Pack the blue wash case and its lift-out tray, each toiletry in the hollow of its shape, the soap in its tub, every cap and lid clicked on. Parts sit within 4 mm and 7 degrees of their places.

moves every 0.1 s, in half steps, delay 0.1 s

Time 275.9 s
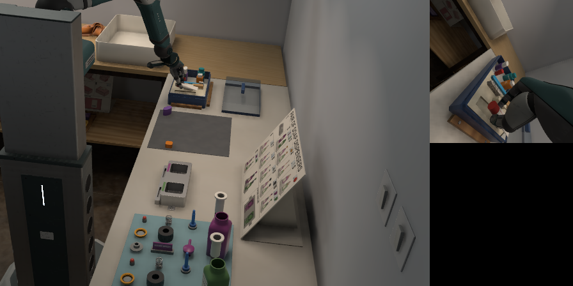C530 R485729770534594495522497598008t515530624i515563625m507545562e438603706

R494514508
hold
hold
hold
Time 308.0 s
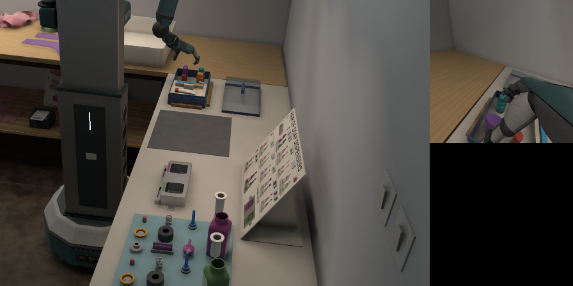C530 R488721827503587548600500493096t515489623i520605624m504596626e470590807

hold
Rt500506501i501497501m500496500
R509500495498500501500t500516501i500489500m500488500
R522500489496502499500m500488500
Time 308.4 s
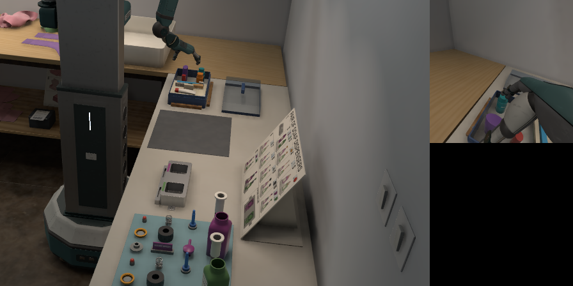C530 R488721827503588548600500493095t515491624i521601626m504601625e470590807

R552498473491504499500t500512500i500491499m500488500
R585498457485506500500t500512500i500491499m500488500
R605498447484506501500t500514500i500488500m500488500
R616498441481506500500t500513500i500487500m500488500
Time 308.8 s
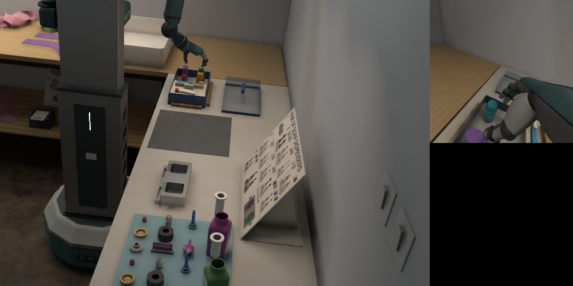C530 R502721820505591541600499490063t515509624i521587625m504585625e472588801

R620498440481504500500t500511500i500487500m500488500
R619498438482502502500t500509500i500488500m500489500
R620498436482500502500t500501500i500498500m500499500
R620498436482498502500t500499500i500498500m500498500
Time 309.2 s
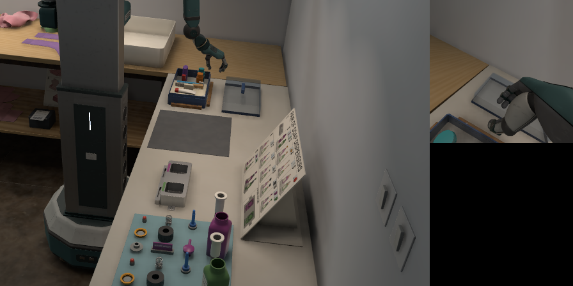C530 R527721808504596529599499488034t515522624i521571625m504571625e476586789

R616500437482496503500t501500500i500499500
R611504440484496503500t501506499i500494499m500496499
R590516451488496502500t500501500i500499500m500499500
R564532463492496500500t500505499i500497499m500498499
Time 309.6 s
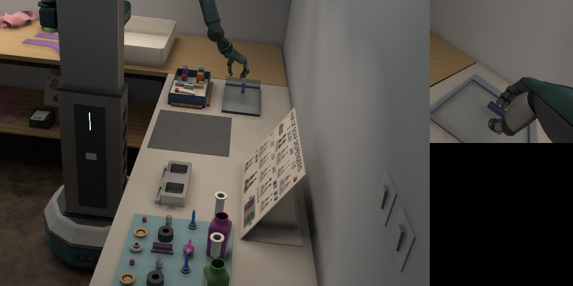C530 R551722795501598517600500491031t516524624i521569625m504570625e480592780

R535532479496498499500t500499500i500501500m500501500
R514520490t500505499i500497500m500499500
Rt500509498i500495499m500497499
R499502498t501511498i500493499
